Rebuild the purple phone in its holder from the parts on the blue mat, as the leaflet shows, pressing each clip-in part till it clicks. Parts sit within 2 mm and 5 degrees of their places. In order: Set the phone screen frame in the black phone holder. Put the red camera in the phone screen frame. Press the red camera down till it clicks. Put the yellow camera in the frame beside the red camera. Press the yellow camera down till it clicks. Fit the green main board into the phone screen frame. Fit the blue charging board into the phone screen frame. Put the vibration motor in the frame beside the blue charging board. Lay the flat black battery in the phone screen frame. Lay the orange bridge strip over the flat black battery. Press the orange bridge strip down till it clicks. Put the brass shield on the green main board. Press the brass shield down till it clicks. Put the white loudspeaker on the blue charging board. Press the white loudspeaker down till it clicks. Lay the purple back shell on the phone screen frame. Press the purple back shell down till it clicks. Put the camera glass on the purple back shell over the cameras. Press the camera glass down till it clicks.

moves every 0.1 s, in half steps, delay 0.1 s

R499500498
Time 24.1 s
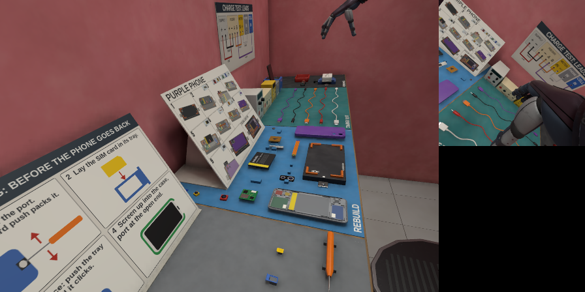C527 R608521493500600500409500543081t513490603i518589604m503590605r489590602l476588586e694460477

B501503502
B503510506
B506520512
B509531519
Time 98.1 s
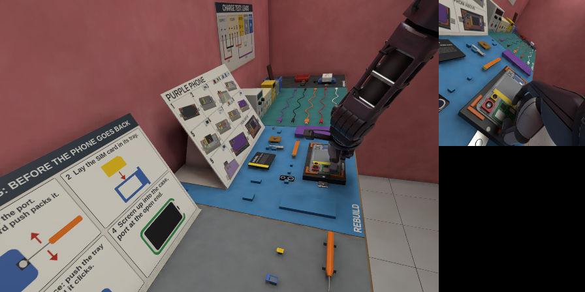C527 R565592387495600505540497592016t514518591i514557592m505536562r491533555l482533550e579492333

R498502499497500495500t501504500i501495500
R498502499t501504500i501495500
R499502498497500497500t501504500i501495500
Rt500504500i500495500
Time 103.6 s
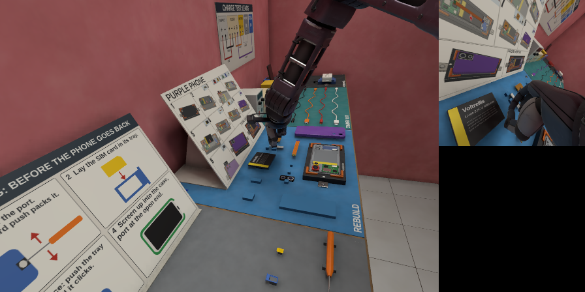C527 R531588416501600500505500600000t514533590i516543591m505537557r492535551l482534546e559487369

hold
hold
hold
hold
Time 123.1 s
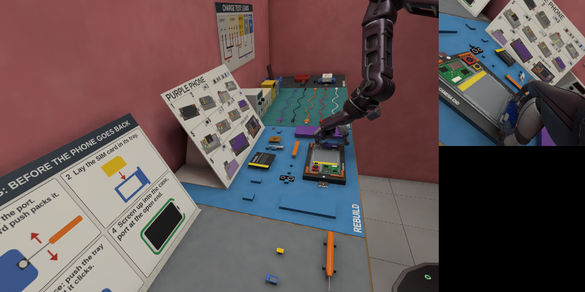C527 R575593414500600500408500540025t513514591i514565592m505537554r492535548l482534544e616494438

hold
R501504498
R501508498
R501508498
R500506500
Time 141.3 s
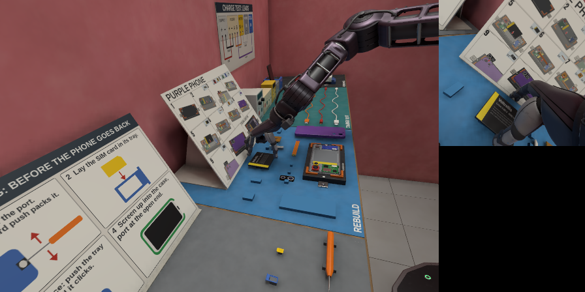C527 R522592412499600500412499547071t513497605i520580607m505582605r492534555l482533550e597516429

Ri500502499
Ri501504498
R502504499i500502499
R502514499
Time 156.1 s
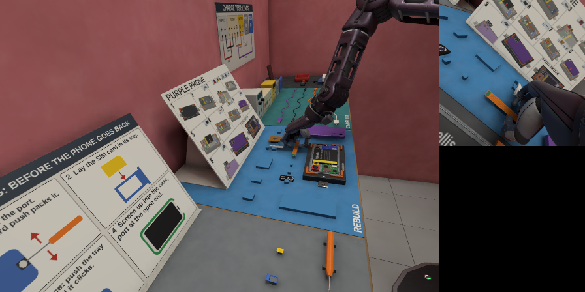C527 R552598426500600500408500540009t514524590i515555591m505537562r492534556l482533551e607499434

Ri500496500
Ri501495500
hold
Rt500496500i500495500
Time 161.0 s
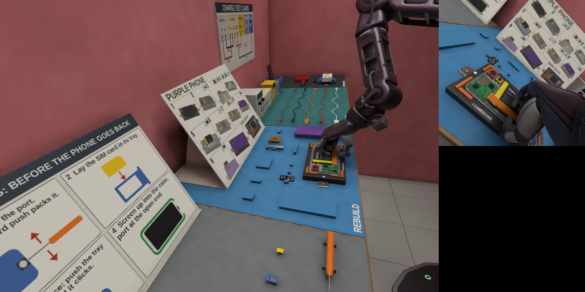C527 R572595401500600499408500539014t514519591i515554590m505537558r492534553l482533548e607500435

Rr500500502l500500501
Ri499504502l500500502
Rm500500501
Ri499502503
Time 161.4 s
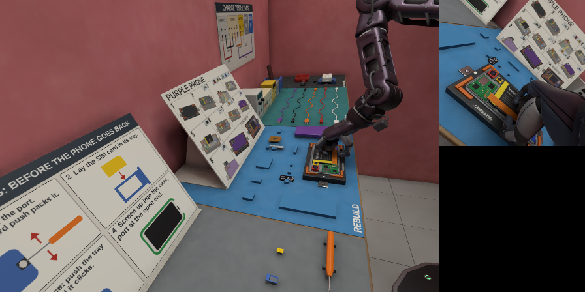C527 R572595401500600499408500539013t514522591i514559590m505537562r492534555l482533550e607500435

R499496498i499501503r500500501
R499486498
R501484498i499500502
R501488498i500497500
Ri500496499
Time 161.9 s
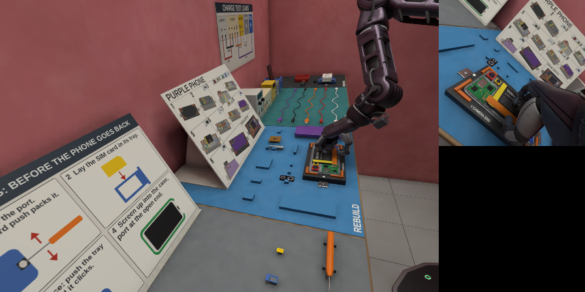C527 R572592401500600499408500539013t514523590i514559593m505536562r492534556l482533550e608498435

hold
Ri500499499
Rt501504500i501494499
R502500501
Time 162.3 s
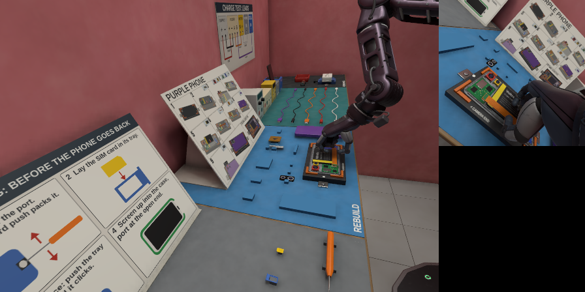C527 R571592401500600499408500539011t514523591i514556592m505536562r492534556l482533550e608498435

Ri501494500
R502500501502500501500t500502500i501495500
R502500499t500502500i501495500
R502502499i500495500
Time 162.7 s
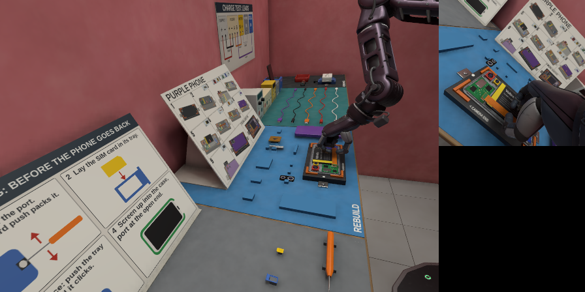C527 R572592401500600500408500539002t515527591i516548592m505536562r492534556l482533550e608498435

Rt499497500i500495500
Rt500501499i500497499
R501502498t501510495i502491494m500500498r500500498l500500498
R501504496t500504500i500498499m499500500r499500500l501500500
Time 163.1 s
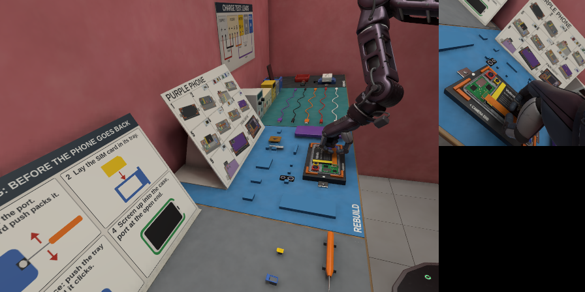C527 R572593401500600500408500539000t515527590i516544591m505536562r492534556l482533550e608498435

R501508498t500503501i500500501
R501512498t500502502m500500501r500500501l500500501
R501516498t500504501
R502520499t500504500
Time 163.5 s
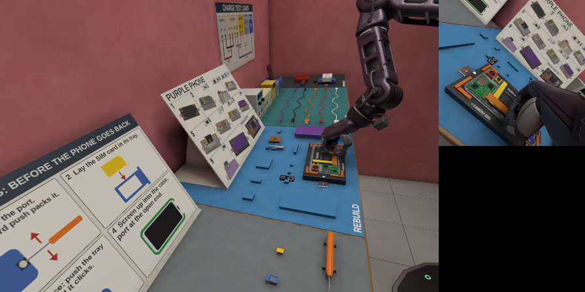C527 R572594401500600500408500539000t515532590i516542591m505536562r492534556l482533550e607499435

R501524498
R501526498t500503501
R499528498
R498530499
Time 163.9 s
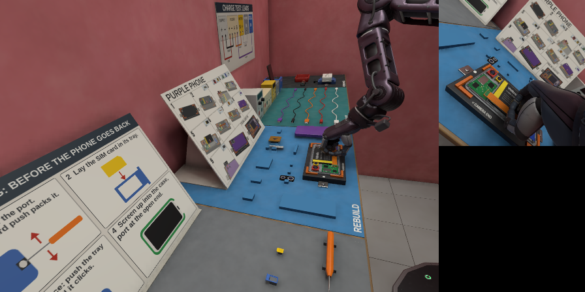C527 R572595401499600500408499539000t515533589i516543590m505536562r492534556l482533550e607501434

R498526499t500502502
R498512499t501504499i501496499m500500499r500500499l501500499
R499498498t502513493i502489493m500500497r500500497l501500498
R499488498t504520486i504482486
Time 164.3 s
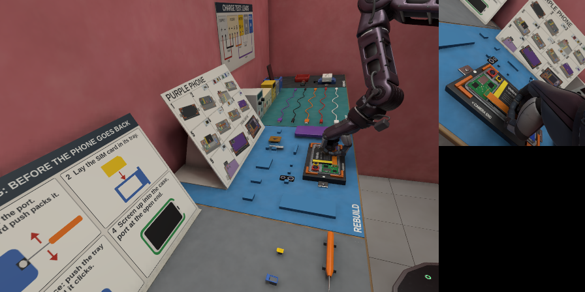C527 R572595401500600500408500539000t515534589i517542589m505537561r492534555l482533549e607500435

R501482498t504520486m500500497l501500498
R503482497t504520485i504482485m500500497r500500498l501500498
Rt504521484i504481484r500500498
Ri505481484m500500497r500500498l500500498
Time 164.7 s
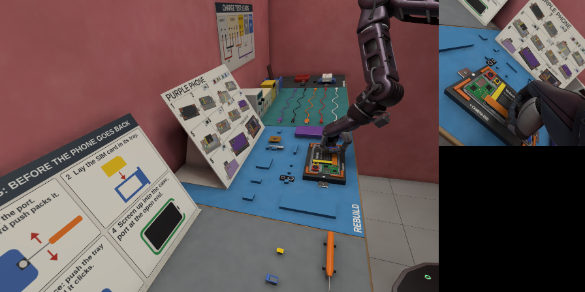C527 R572592401500600500408500539000t514535589i516542590m505537557r492534552l483533547e608498435

Rt505522483i505480483r500500498l500500498
Rm500500498r500500498l500500498
Ri505480482m500500498r500500498
R498498501t504521484i504482484
R490492514t502508494i501496494m500500502r500500501l500500501
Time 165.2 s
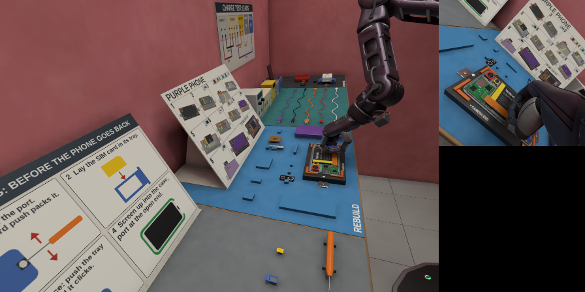C527 R572592401500600500408500539000t514535590i516542591m505537554r492534549l483533545e608498435

R477490529t499486501i498518501m500500504r500500503l500500504
R467490545t498475501i497529501m500500505r500499504
R460492555t497474502m500500505
R453494564m500500505
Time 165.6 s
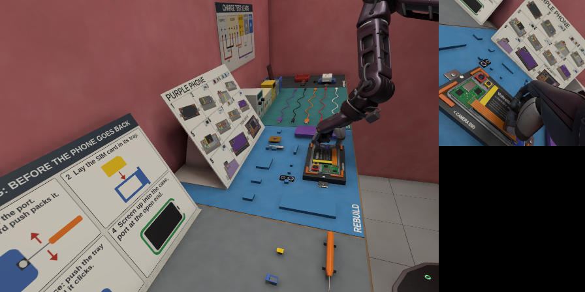C527 R568591407500600500408500539009t514525591i515556592m505536558r492533552l482533548e610494435

R450496567t500493499i499504499r500500501l500500501
R449498569l500500501
R449500569l500500501
R449500569r499501501l500500501
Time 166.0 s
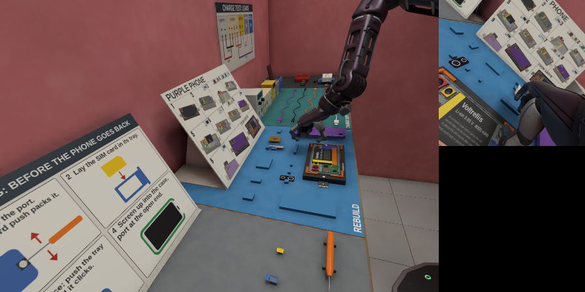C527 R558590420500600500408500539032t512509591i513570591m505536563r492533554l482533549e612491435

R449502569t500501500
R450504567500502500500
R453506564i500499500r500501501
R457508558
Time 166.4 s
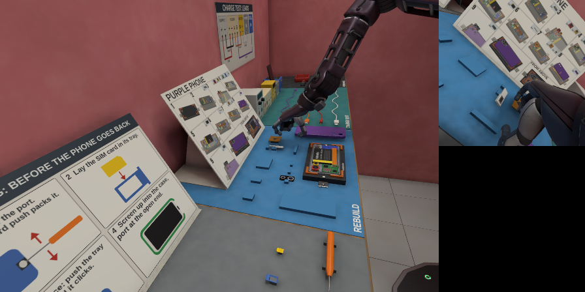C527 R548591435501600500408501539032t512509591i513570591m505536563r491533555l482533550e609493434

R464510548r500500501
R474512534
R484512520
hold
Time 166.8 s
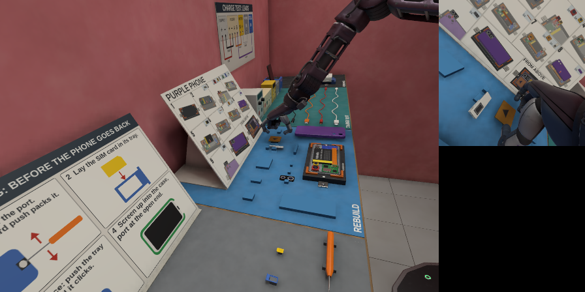C527 R540593446501600500408501540031t512509591i513569591m505536563r492534556l482533550e604498432

hold
R502498499
hold
hold
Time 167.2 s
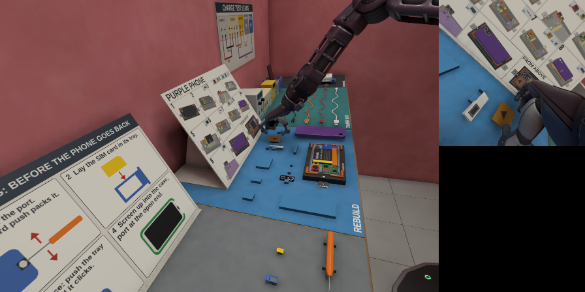C527 R539594446500600500408501540031t512509591i513569591m505536563r492534556l482533550e603498432

R501508498
R501518498501500502500
R501522498
R502518499
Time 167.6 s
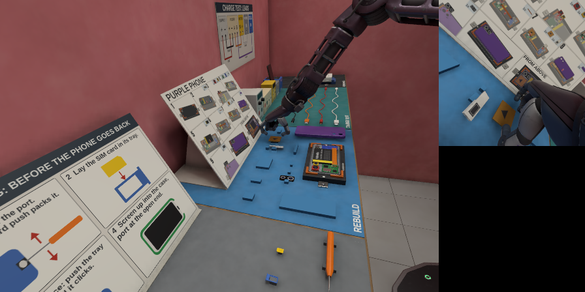C527 R539596446500600500408500540031t512509591i513569591m505536563r492534556l482533550e604501433

R502510499
hold
hold
hold
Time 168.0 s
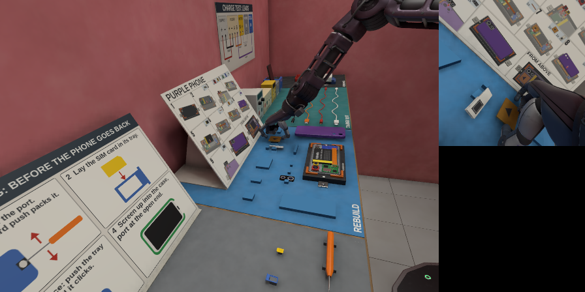C527 R539598446499600500408499540031t512509591i513569591m505536563r492534556l482533550e604502433

Rt501504500i500495500
hold
Ri501495500
Rt501504499i501495500
Ri500495500
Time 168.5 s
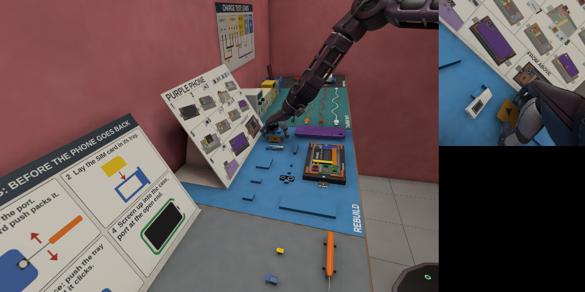C527 R539598446499600500408499540025t513513591i514564591m505536563r492534556l482533550e604502433

Rt500503500i500495500
Rt499499500i500499500
Rt500502500i501497499m500500498r500500498l500500499
R501498498t500503499i501496498m500500497l501500498
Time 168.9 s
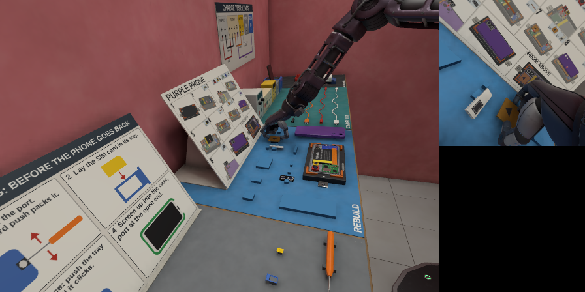C527 R539598446499600500408499540022t513514591i514562592m505536563r492534556l482533550e604502433

R501492498t501505499i501495498r500500497
R501482498m500500497l501500498
R502474499t500504499m500500497r500500498l500500498
R502474499r500500498l500500498
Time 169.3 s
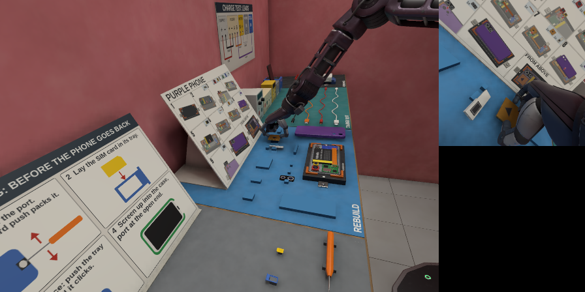C527 R539595446499600500408499540022t514515591i514562592m505537558r492533552l483533547e604500432

R502484499m500500497r500500498l500500498
hold
R501498498m500500498r500501498l500501498
hold
R501498496
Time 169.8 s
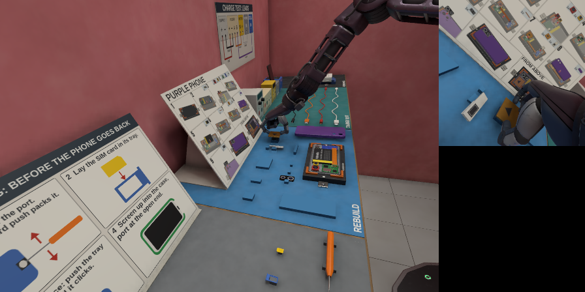C527 R539593446499600500408499540022t514515591i514562592m506537555r492534550l482533545e604498432

R507492481
R517486461m500501499r500501499l500501499
R529486435500502500500
R536490415
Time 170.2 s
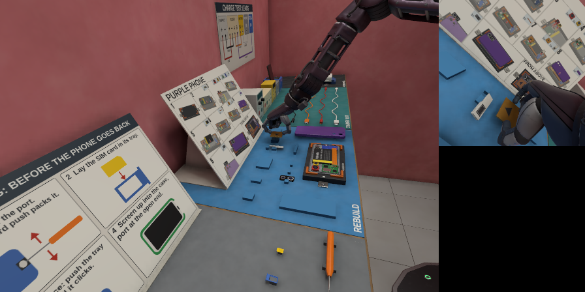C527 R542591440499600500409499540022t514515591i514562592m505537554r492535549l482534544e607495433

R540492401e506486500
R541494397501502498500
R542498395
R542500393
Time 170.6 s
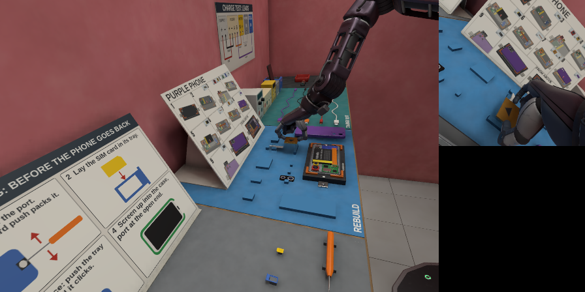C527 R550590420500600501409499542023t514515591i514562592m505538554r492535548l482535543e607494433

R542500395
R542502395498500499500
R541504399
R537506405500502500500
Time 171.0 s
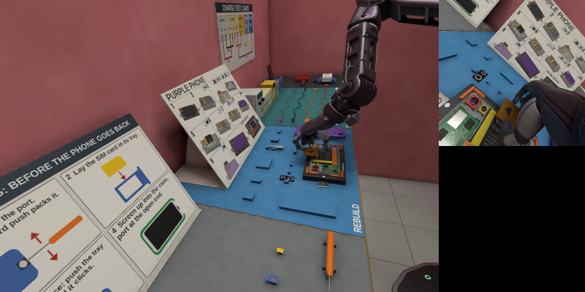C527 R559591399500600500409500542023t514515591i514562592m505538554r492535548l482535543e604500433

R530508423
R522510444
R513508468
hold
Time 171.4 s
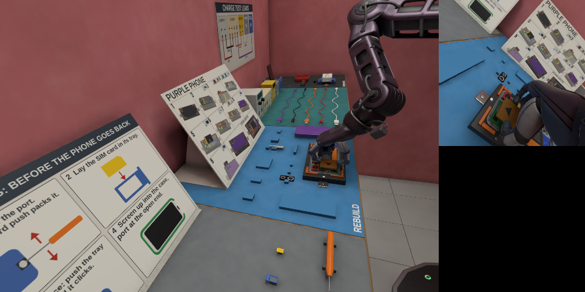C527 R563592387500600501410500543023t514515591i514562592m505538554r492535548l482535543e600510431

hold
hold
R502504501498498499500
R502508501499496498500
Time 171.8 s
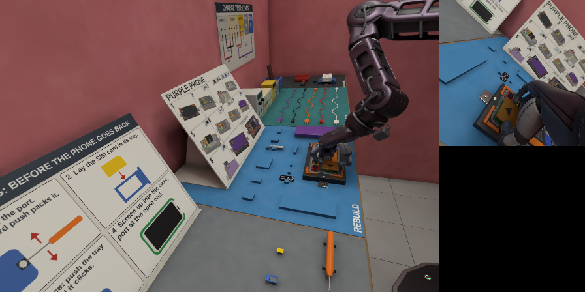C527 R564593387500600500409500542023t514515591i514562592m505538554r492535548l482535543e600510431

R500508500
R500506500
R501504498
hold
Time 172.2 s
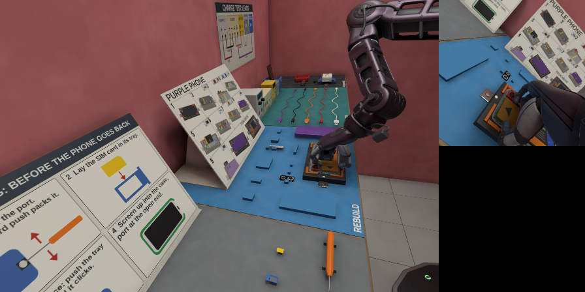C527 R564594387501600500409501541023t514515591i514562591m505538554r492535548l482535543e600510431

hold
Rt499502499i500497500
Rt500500501i500499500
Rt500498500i500502500
Rt499495500i500504500
hold
Rt500498500i500504500m500500502r500500501l500500501
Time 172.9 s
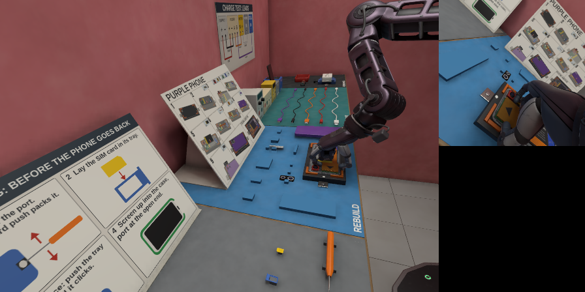C527 R564594387501600500409501541028t513511591i514565591m505538554r492535548l482535543e600511431

Ri499502500m500499504
Ri499502500r500500502
Rl500500501
Rl500500501
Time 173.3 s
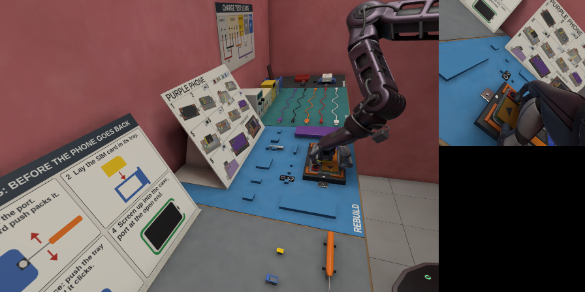C527 R564594387501600500409501541029t514511591i513567591m505537558r492535550l482535544e600511431

R500494500r500499501
R500484500
R501482498m500500501r500500502l500500501
R503488497t499501499m500500502r500500502
Rm500500503r500500503l501498503
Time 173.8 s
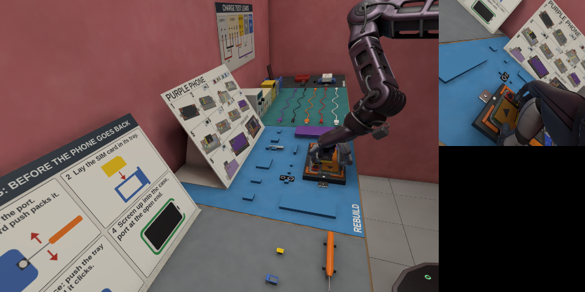C527 R563592387501600500409501541029t514511591i513567591m505537558r492534551l481535545e600509431

Rm500500503r500499503
Rr500500502
Rt501504500i501495500r500500502l500500502
R500500500m500500501r500500501
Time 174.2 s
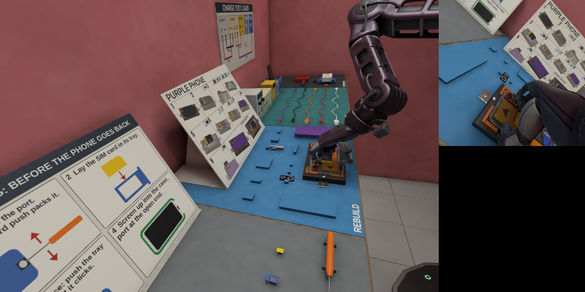C527 R564591387501600500409501541028t513512590i513567591m505536562r492534555l482533548e600509431

Rt501504500i501495500
R500500500499500502500t500503500i500495500
Ri500495500
Ri500495500
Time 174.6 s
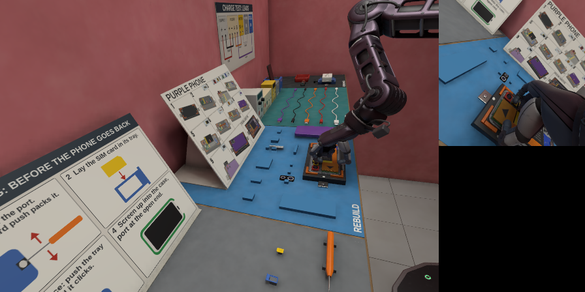C527 R564592387501600500409501541021t514516590i514562591m505536562r492534556l482533550e600509431

R501500498t500496500i501495500
Ri501495500
R500500500i501495500
R500500500i500495500
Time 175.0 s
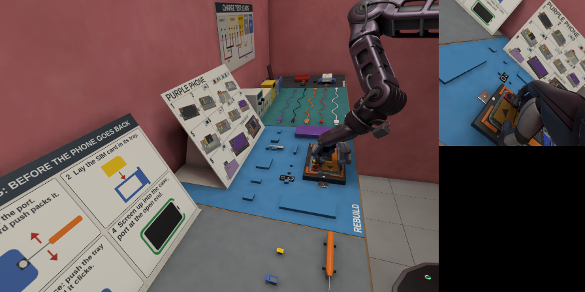C527 R564592387500600499409500541019t514514590i515554591m505536562r492534556l482533550e601509431

R500500500502500501500i500495500
R501502498i500495500
Ri501495500
Ri501495500
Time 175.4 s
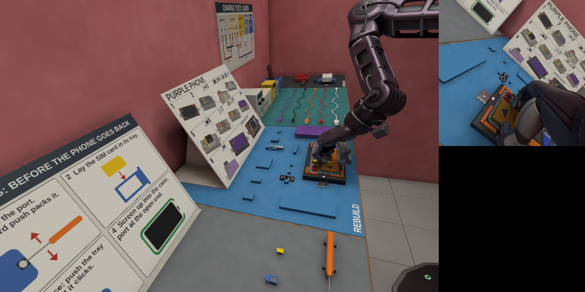C527 R563592388500600500409500541017t514513590i515549592m505536562r492534556l482533550e600509431

Ri501495500
R501500498t500501500i500499500
Rt500508499i501495497m500500499r500500499l500500499
Rt500504500i500498500m499500500r499500500l500500501
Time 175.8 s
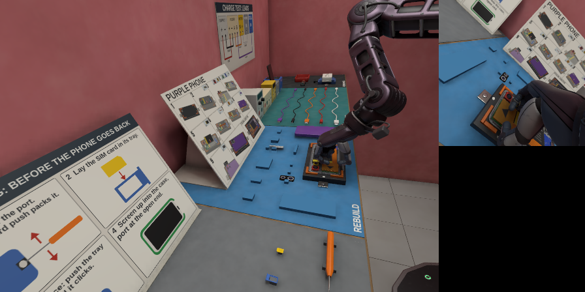C527 R563592388500600500409500541015t514513590i516544592m505536562r492534556l482533550e600509431

R501500498t500504500
R501504498t501504500l500500501
R501508498
R501512498t501505500m501500500r501500500
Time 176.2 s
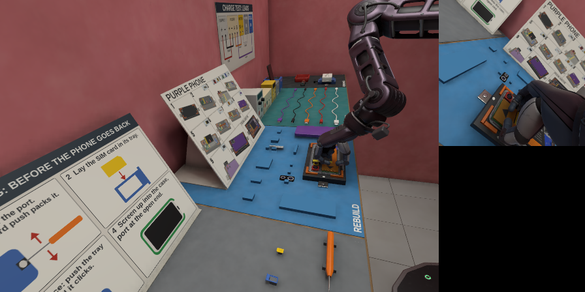C527 R563593388500600500409500541008t514519590i516542592m505536562r491534556l482533550e600509431

R501516498t500505500
R502520499t500505500
R502524499500500500500t500505501
R502528501t500504501
